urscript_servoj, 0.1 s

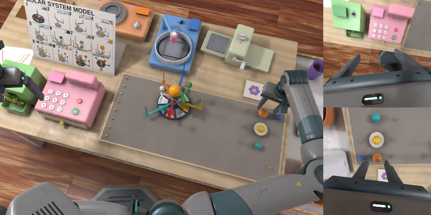R joints 98 82 -106 83 -88 82 -152, 497 -688 85, 0 0 -100, 45 89 0, 55. L joints 107 50 -83 119 -70 102 -109, 492 246 305, 0 0 -100, 0 -100 0, 128. Torso joints 634. Base. Camera 83 -232 1177, 37 -1 -93, -4 -100 -1
servoj([1.7119, 1.4334, -1.8575, 1.4526, -1.5312, 1.4230, -2.6583]) # right
rq_move(146) # right
servoj([1.8713, 0.8722, -1.4428, 2.0684, -1.2258, 1.7871, -1.8959]) # left
rq_move(0) # left
set_torso([0.634])
set_base([0.000, 0.000, 0.0000])

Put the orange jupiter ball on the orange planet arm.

servoj([1.6542, 1.4174, -1.8770, 1.4373, -1.5326, 1.3478, -2.7273]) # right
set_base([0.000, 0.000, -0.0002])
